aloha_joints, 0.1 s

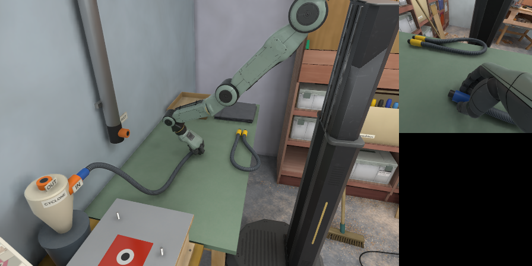R joints 9 33 32 -14 -94 -160, 516 -165 25, 7 -41 -91, -93 29 -21, 26, tips 20 30 149, 31 74 150, 9 76 149, -13 48 79. Torso joints 831. Base. Camera 236 980 838, 19 -84 -52, -98 -21 -1
[0.163, 0.583, 0.557, -0.238, -1.648, -2.796, 0.23, 0.020, 0.030, 0.149, 0.031, 0.074, 0.150, 0.009, 0.076, 0.149, -0.013, 0.048, 0.079, 0.831, 0.000, 0.000, 0.000]

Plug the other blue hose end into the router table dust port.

[0.163, 0.583, 0.557, -0.239, -1.646, -2.794, 0.07, 0.021, 0.051, 0.143, 0.030, 0.066, 0.147, 0.008, 0.068, 0.146, -0.013, 0.049, 0.076, 0.831, 0.000, 0.000, 0.000]
